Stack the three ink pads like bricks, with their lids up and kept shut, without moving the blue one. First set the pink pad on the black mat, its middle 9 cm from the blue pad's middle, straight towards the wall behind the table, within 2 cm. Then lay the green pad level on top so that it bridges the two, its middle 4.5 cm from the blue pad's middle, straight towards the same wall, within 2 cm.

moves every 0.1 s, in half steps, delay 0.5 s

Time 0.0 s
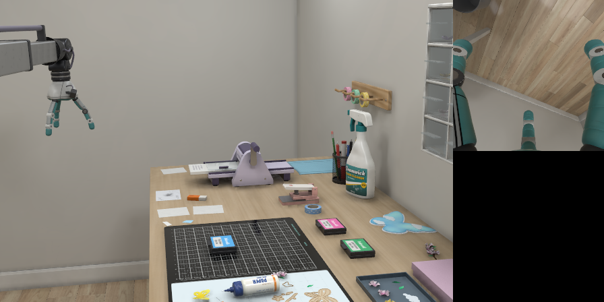C513 R368579695500600500401500487142t500418647i571541647m429541647e366517671

hold
R511500494502508499500t500504500i497498500m503498500
R527500483502522496500t500507500i494497500m506497500
R550500467505540493500t500510500i492495500m508495500
R570498456508556491500t500510500i491495500m509495500
R581498450510564490500t500508500i491495500m509495500
R586498451511566491500t500506500i497498500m503498500
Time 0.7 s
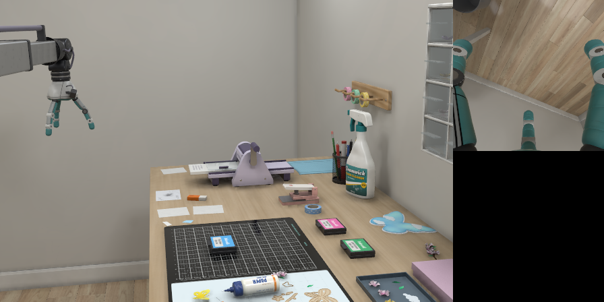C513 R368579695500600500401500487142t500418647i571541647m429541647e366517671

R586498451512564493500t500504500i497498500m503498500
R589496454514564492500t500498500i495497500m505497500
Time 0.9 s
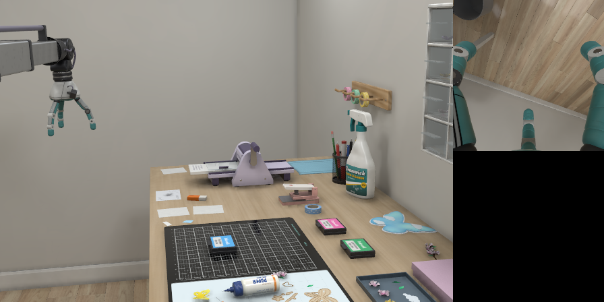C513 R372579693502600501400502498136t500424647i566538647m434538647e368517669

R589496454515566493500t500506501i483490500m517490500
R590494456518564493500t500499500i500500499m500500499
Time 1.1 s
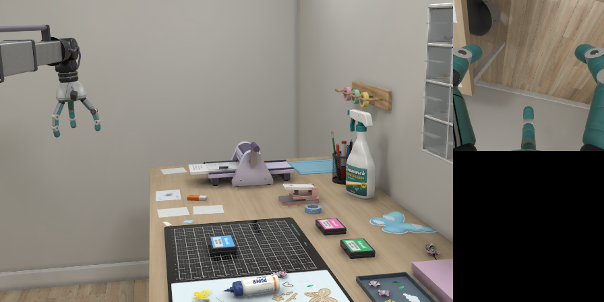C513 R378579689505600503401504515126t500429647i561535647m439535647e372517663

R593494456518564493500t500502500i501501500m499501500
R591494457519562495500t500499499i508505500m492505500
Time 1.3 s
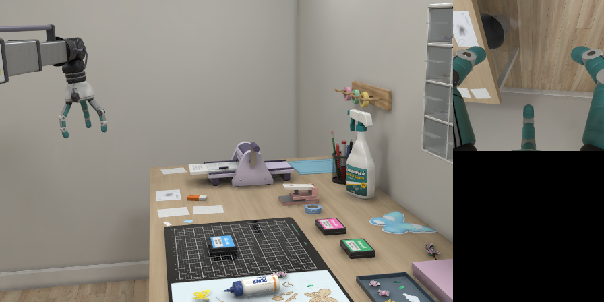C513 R390578682510599506411506544116t500435647i557533647m442533647e378517656

R593492459520560496500
R593492459520560496500
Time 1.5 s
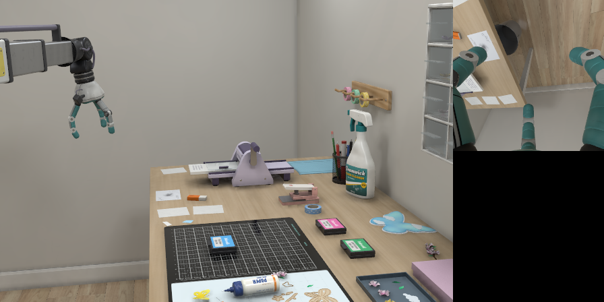C513 R397578679513599507420506560113t500435647i556532647m444532647e384517650

R593492459523558497500
R593492459523556497500
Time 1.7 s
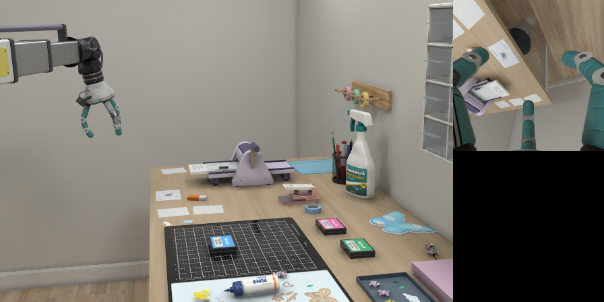C513 R409577673519598511442502581103t500436648i550529647m450529647e390517643

R591492457523556500500
R591490457523554500500
